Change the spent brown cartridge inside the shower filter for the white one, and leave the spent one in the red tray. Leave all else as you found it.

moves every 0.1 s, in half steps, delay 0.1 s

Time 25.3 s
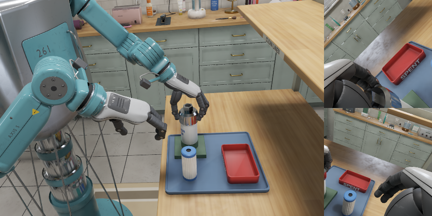C531 R477590369507591540599499484064t515507625i521586626m504587625e393589337 L508614418500600500400500502051t516487625i521422625m504421625e462581490

L500500502502420500500t500499500i500501500m500501500
L500502502502440500500t500501500i500499500m500499500
L500500502502448498500t500502500i500498500m500498500e497486452
L500498500500452498500t500502500i500498500m500497500e471498439
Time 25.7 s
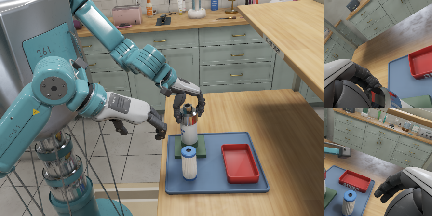C531 R477590369507591540599499484064t515507625i521586626m504587625e393589337 L508614418500600500414500449054t516489625i521421625m504419625e459581473

L500500500500468500500t500502500i500497500m500497500e459508445
Lt500506500i500492500m500494500
L500500500502534500500t500505500e513506538
L500500500500582500500t500503500i500495500m500496500e532512593
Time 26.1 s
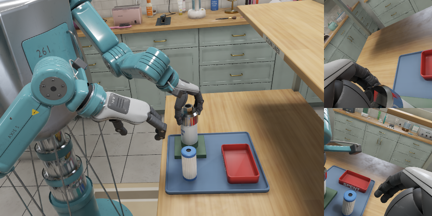C531 R477590369507591540599499484064t515507625i521586626m504587625e393589337 L508613418500600500424500435063t515493625i521415626m504415625e454582464

L498502502500610500500
L496502500500616500500
L496500498500618502500
L496500500500618502500
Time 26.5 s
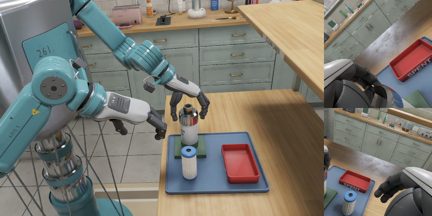C531 R477590369507591540599499484064t515507625i521586626m504587625e393589337 L507614418500600501401500516067t515495625i522412625m504412625e460583489

L498498502500618500500
L498498502498618500500
L498498500498616502500
L498498500498612502500
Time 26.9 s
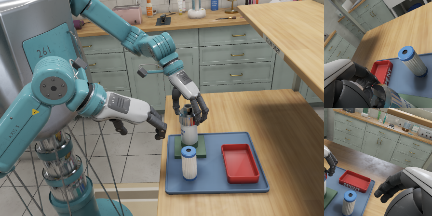C531 R477590369507591540599499484064t515507625i521586626m504587625e393589337 L507614419501600502437499578068t515495625i522412625m504412625e465578502

L500498502498610502500
L500498502498610502500
L502496500498614502500
L502498500500616502500m500501500
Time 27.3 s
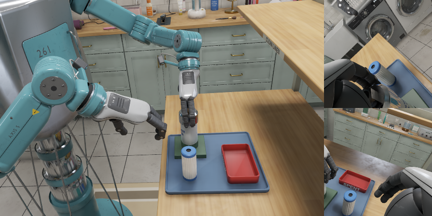C531 R477590369507591540599499484064t515507625i521586626m504587625e393589337 L507614419500600501521499598068t515495625i522412625m504412625e475566500

L500498500500616500500t500494500i500506500m500506500
L500498500500616500500t500489500i500511500m500511500
L500498500500586502500t500496500i500503500m500501500
L500498500500542500500t500486499i499508499m500504499
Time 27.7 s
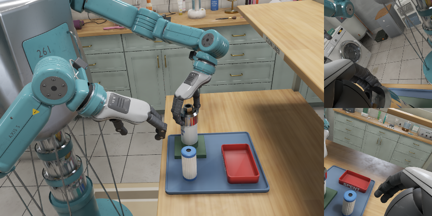C531 R477590369507591540599499484064t515507625i521586626m504587625e393589337 L507614419500600500580500560055t516489625i522419626m504419626e479559483

L500500502500482498500t500496499i499503499
L500502502502428498500t500485498i499511499m500508499
L500502500500394500500t502476495i500517497m500511498
L500500500500384500500t502472494i500518497m500511498
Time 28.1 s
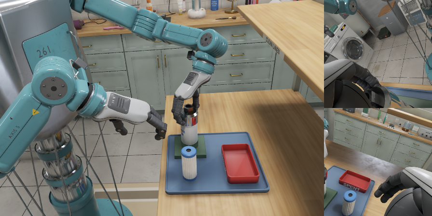C531 R477590369507591540599499484064t515507625i521586626m504587625e393589337 L507614419500600501564499577052t515487624i521421625m504419625e479560484

L502500500500384498500t502472494i499518497m501512498
L502500498498386498500t502475495i499517497e461540569
L502500500498388498500t502479497i499515498m501510499e455546541
L502500500500388498500t502481497i499513498
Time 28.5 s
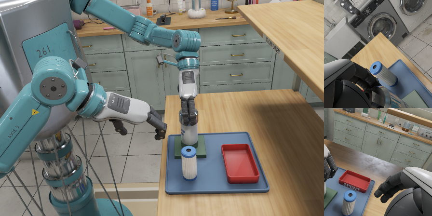C531 R477590369507591540599499484064t515507625i521586626m504587625e393589337 L507614418500600501478499598050t515486624i522422625m504420625e470571505

L504502500500388498500t501484498i499511499m500508499
L504502500500386498500t501486498i499510499
L504502502500384500500t501487498i499509499m500507499
L504502502500382500500t501487499
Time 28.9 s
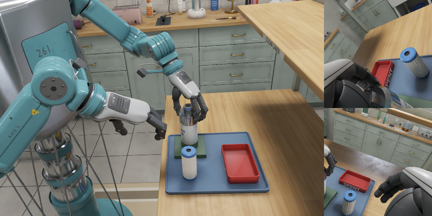C531 R477590369507591540599499484064t515507625i521586626m504587625e393589337 L507613418500600500415500552051t516487624i522421625m504420625e462581498

L502502502502382498500e478522406
L502502502502384498500t500485498
L502502502502390500500t500492499i499505499m500504499
L500502502500402500500t500499500i500501500m500501500e494482408
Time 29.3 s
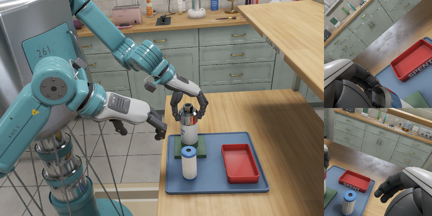C531 R477590369507591540599499484064t515507625i521586626m504587625e393589337 L508613418500600500402500481051t517487624i522422625m504421625e459584483

L500500502500414498500t500501500i500499500m500499500e490480416
L500500502502438498500t500501500i500498500m500498500e475490429
Lt500501500i500497500m500497500
L500500500500522500500t500502500i500497500m500497500e510504524
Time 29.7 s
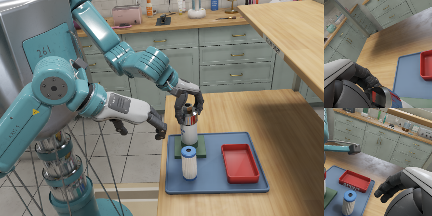C531 R477590369507591540599499484064t515507625i521586626m504587625e393589337 L508613419500600501425501434055t516489624i522420625m504419625e455581465

L502500500500572500500t500506500i500492500m500493500e536506587
L500502500500604500500t499505500
L496502500500616502500i499495500m500496500e530500619
L494500498500618502500t499501500
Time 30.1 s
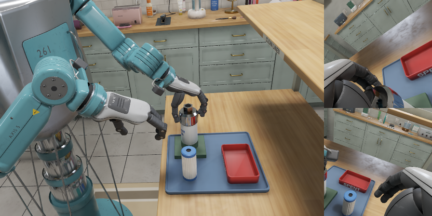C531 R477590369507591540599499484064t515507625i521586626m504587625e393589337 L508614419500600501400501490067t516494624i522412625m504412625e461582484

L496498498500618502500
L498498500500618502500
L498498500498618502500
L498498500498616502500
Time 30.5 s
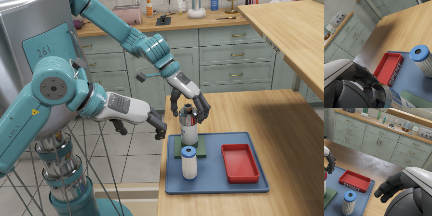C531 R477590369507591540599499484064t515507625i521586626m504587625e393589337 L507614419500600502426499568068t515495624i521412625m504412625e466576503

L500496500498614502500
L500496500498612502500
L502496500498610502500
L502498500498612502500
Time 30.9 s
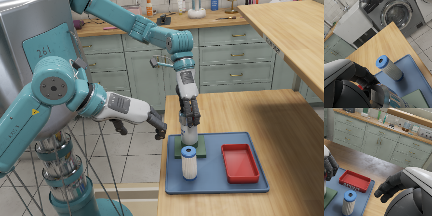C531 R477590369507591540599499484064t515507625i521586626m504587625e393589337 L507614419500600502497498600068t515495624i521412625m504412625e474566504

L500498500498614502500
L500498500498616502500t500495500i500506500m500505500
L500498500498616500500t500489500i500511500m500511500
L500496500498594500500t500494500i500504500m500502499
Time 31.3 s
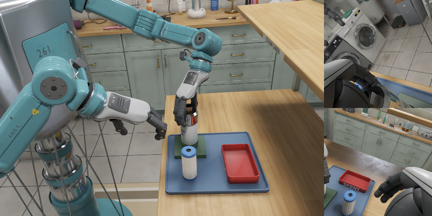C531 R477590369507591540599499484064t515507625i521586626m504587625e393589337 L507614419500600501564499577064t515493624i521414625m504414626e479561491

L500498500500552500500t499500500i500501500m500501500
Lt500502500i500504500m500501500
Lt500491500i500508500m500505500
L500500500t501479497i500514498m501509498
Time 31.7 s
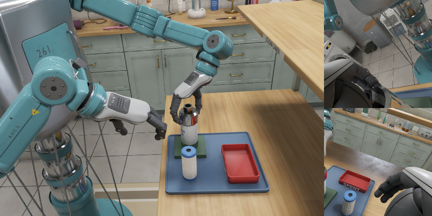C531 R477590369507591540599499484064t515507625i521586626m504587625e393589337 L507613419500600500586500552056t515490625i521420625m504418625e480555476

Lt502470494i500518497m501510498
hold
L500500500500494500500t501475495m500511498
L500500498500458500500t501478496i499515497m500510498
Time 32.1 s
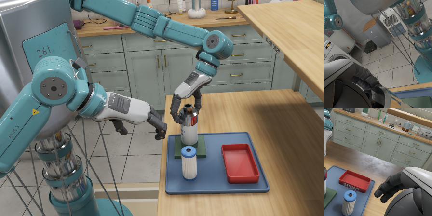C531 R477590369507591540599499484064t515507625i521586626m504587625e393589337 L507613419500600500585499553050t516486624i522422625m504420625e480555477

L500500496500416500500t501481497i499513498m500509499
L500500498500390498500t501483498i499511499m500508499
L500500498500384498500t501484498i499510499m500507499
L500500498498388500500t501486498i499509499m500506499
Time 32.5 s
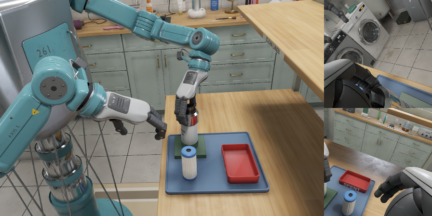C531 R477590369507591540599499484064t515507625i521586626m504587625e393589337 L507613419501600502531498595050t515487625i521422625m504420625e477564498

L500500498498392500500t501487499
L502500500498392500500e465536537
L502500498498390500500
L502500498500388500500t501486498
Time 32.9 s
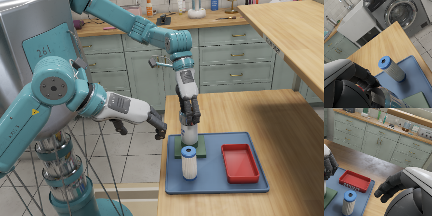C531 R477590369507591540599499484064t515507625i521586626m504587625e393589337 L507613418500600501456499590051t515487625i521422625m504421625e470572506

L502500498500386498500
L502500500500384498500
L502500500500382500500
L502500500500382500500
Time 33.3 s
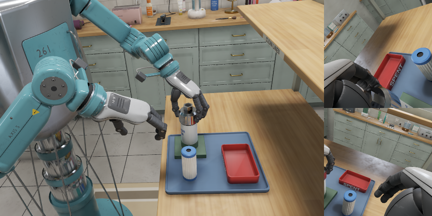C531 R477590369507591540599499484064t515507625i521586626m504587625e393589337 L507613418500600500408500539051t515487625i521422625m504420625e464579499

L502500502502384500500
L500500502502396500500t500493500i500504500m500503500e484498396
L498500502502414500500t499500500i500499500m500499500
L500500500502426500500t500501500
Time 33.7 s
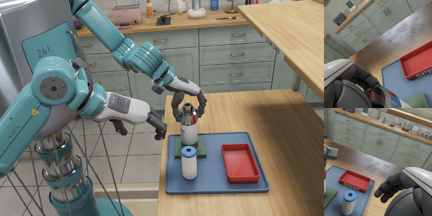C531 R477590369507591540599499484064t515507625i521586626m504587625e393589337 L508613418501600500407500463052t515487625i521422626m504420626e459583478

L500500500502440500500t500502500i500498500m500498500e466494419
L498500500502466500500t500502500i500498500m500498500
L496502500502502500500t501503500i500497500m500497500
L500502500502554500500t500506500i500491500m500494500e523510560
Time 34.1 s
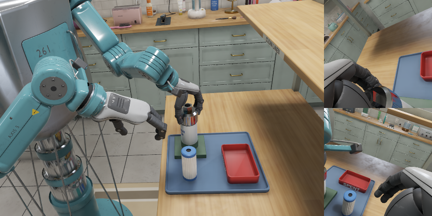C531 R477590369507591540599499484064t515507625i521586626m504587625e393589337 L508613418501600500425501434057t515490625i522419626m504418626e454581464

L500502500500594502500t500505500i499491500
L498500502500612502500t500503500i500495500e530510619
L494500500500618502500
L496500498500618502500
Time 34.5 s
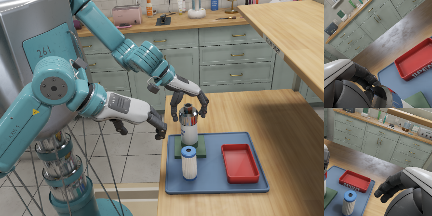C531 R477590369507591540599499484064t515507625i521586626m504587625e393589337 L508613418500600501400501493068t515495625i521411626m504412626e459584480

L496500500500618502500i500501500
L498498500500618500500
L498498500498618502500
L500498500498616502500
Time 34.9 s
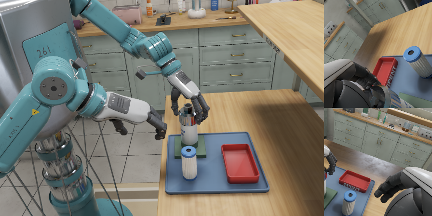C531 R477590369507591540599499484064t515507625i521586626m504587625e393589337 L507613418501600502428499570068t515495625i521412626m504412626e464579500

L500498502498614502500
L500498502498614502500
L502496502498612502500
L502496500498614502500
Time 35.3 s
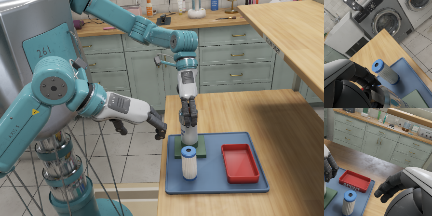C531 R477590369507591540599499484064t515507625i521586626m504587625e393589337 L506614419501600502502498600068t515495625i521412626m504412626e472569504

L502498500500614502500t500498500i500502500m500503500
L500498500500616500500t500492500i500508500m500509500
L500498500500606500500t500489500i500511500m500510500
L500498500500566500500t500496500i500502500m500501500
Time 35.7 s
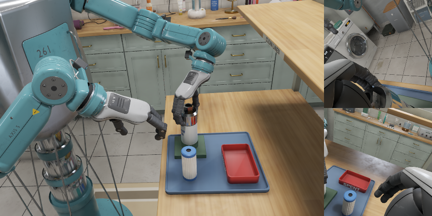C531 R477590369507591540599499484064t515507625i521586626m504587625e393589337 L507613419500600500580499561056t515489625i521418626m504419626e480557480

L500500500500514500500t500488499i500506499m500503499
L500502502502454498500t501477496i499511498m500506498
L500502500502408498500t501472494i499516497m500509497
L500500500500386500500t502474495i499515498m500509498
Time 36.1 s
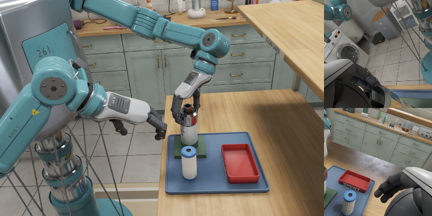C531 R477590369507591540599499484064t515507625i521586626m504587625e393589337 L507613419501600501571498570051t515485624i521421625m504419625e480558481

L500500498498384500500t502474494i499518497m501513498
L500500498498386498500t502476495i499516497m501512498
L500500498498388498500t502479496i500514498m501511498e457546553
L500500498498388500500t501481497i500512499m500509499
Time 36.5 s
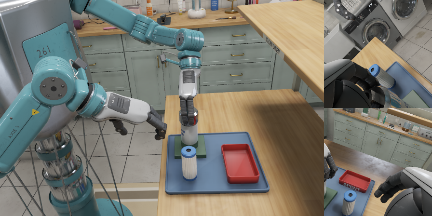C531 R477590369507591540599499484064t515507625i521586626m504587625e393589337 L507613418501600501498499600050t515485624i521421625m504420625e474568502

L502500498500386500500t501483497i500510499m500508499e454554495
L502500498500384500500t501484498i499509499
L502500498500382500500t501486498m500508499
L504500500500382500500i499508499m500507499
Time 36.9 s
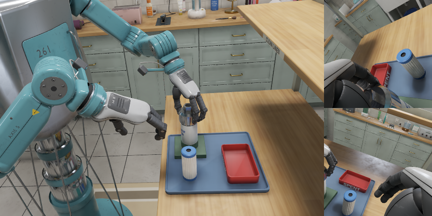C531 R477590369507591540599499484064t515507625i521586626m504587625e393589337 L507613418500600500426500567051t515486624i522421625m504420625e465578502

L502502500502382500500e478522410
L502500502502382500500t501486498
L502500502502386500500t501490499i500506499m500505499
L500500502502402500500t500496500i500502500m500502500e486490404
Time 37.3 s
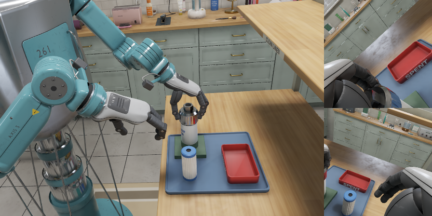C531 R477590369507591540599499484064t515507625i521586626m504587625e393589337 L508613418500600500402500479051t516486624i521421625m504420626e458584479

L498500500502420500500t499500500i500499500m500499500e501478428
L500500500500430498500t500501500i500498500m500498500e486484426
L500500500500450500500t500501500i500498500m500498500e469496435
L498502500t500502500i500497500m500498500
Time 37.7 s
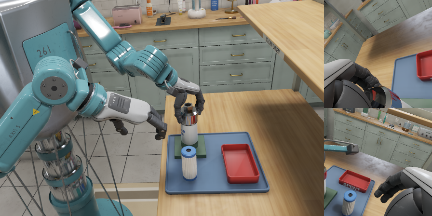C531 R477590369507591540599499484064t515507625i521586626m504587625e393589337 L508613418500600500424500435055t515488625i522419625m504418626e454581464

L500500500502528500500t500506500i500495500m500495500e511506532
L502500500502578500500t500506500i499492500m500494500e538508591
L500502502502606500500i499495500
L496502500500616502500m500498500e528502621
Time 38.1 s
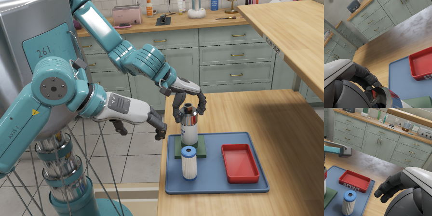C531 R477590369507591540599499484064t515507625i521586626m504587625e393589337 L508613418501600501407501462066t515493625i521412625m504413626e457582471

L494500498500618502500i500501500
L496500500500616502500
L496500500500616502500
L498498500498618502500
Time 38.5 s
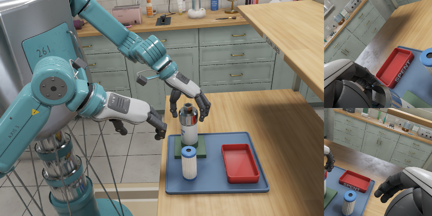C531 R477590369507591540599499484064t515507625i521586626m504587625e393589337 L507613418500600502409500542068t515495625i521412625m504412626e463581494

L498498502498618502500
L498498502498616502500
L500498502498614502500e536456501
L502496502498612502500i500501500m500501500
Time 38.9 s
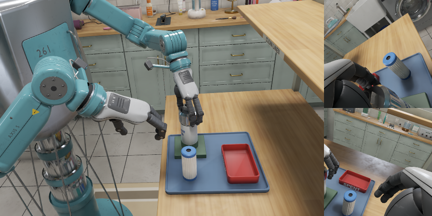C531 R477590369507591540599499484064t515507625i521586626m504587625e393589337 L507613419500600502470498595068t515495625i521412625m504412626e470572506

L500496500498612502500t500494500i500506500m500506500
L500498500498612502500t500489500i500512500m500512500
L500498498498586500500t500489500i500512500m500512500
L500498498498542500500t500489500i500510500m500507500
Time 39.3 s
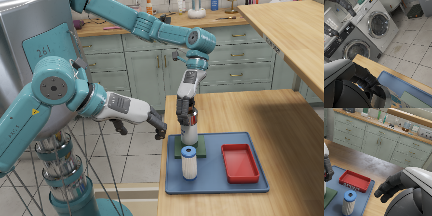C531 R477590369507591540599499484064t515507625i521586626m504587625e393589337 L507613419500600501547499588054t515489625i521420625m504420626e477564496

Lt500495500i500502500m501501499
Lt500483498i500508499m501504498
Lt501472494i499515497m501508497
L500500500500490500500t502470493i499518496m500510497
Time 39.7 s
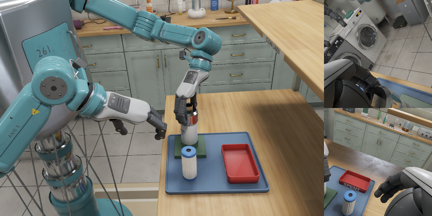C531 R477590369507591540599499484064t515507625i521586626m504587625e393589337 L507613419500600500555500583051t515487625i521421626m504421625e478562491

L500500500502450500500t502469493i499520496m500513497
L500500500502410498500t502470493
L500500500500392498500
L500500498498390498500i499520496e459546551
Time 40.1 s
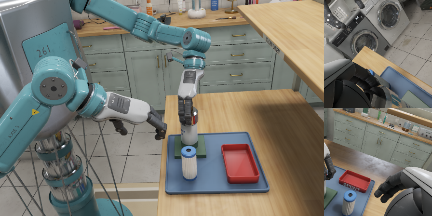C531 R477590369507591540599499484064t515507625i521586626m504587625e393589337 L507613419500600502516498599050t515486624i521422625m503421625e476565499

L502500498498388500500
L502500498498386500500e456554495
L502500500500386498500
L502498498500386498500
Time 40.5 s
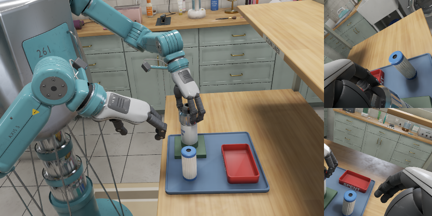C531 R477590369507591540599499484064t515507625i521586626m504587625e393589337 L507613418500600501440499580050t515486624i521422625m503421625e468575505

L504500500500384498500
L504500500500384498500e476524409
L502500500502384500500
L502498500502392500500
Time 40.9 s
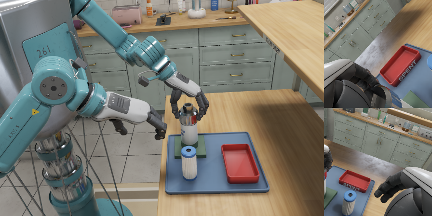C531 R477590369507591540599499484064t515507625i521586626m504587625e393589337 L508613418500600500400500500050t515486624i521422625m503421625e460583485

L498496500502430500500
L498492500
L500486502
L500484500e510492500
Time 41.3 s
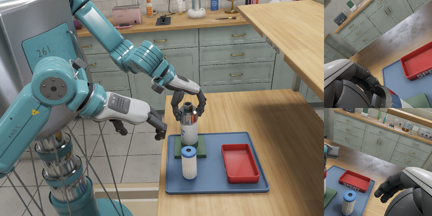C531 R477590369507591540599499484064t515507625i521586626m504587625e393589337 L508612418500600500405500470050t515486624i521422625m503421625e458583476

L498488498
hold
L500498500
hold
hold
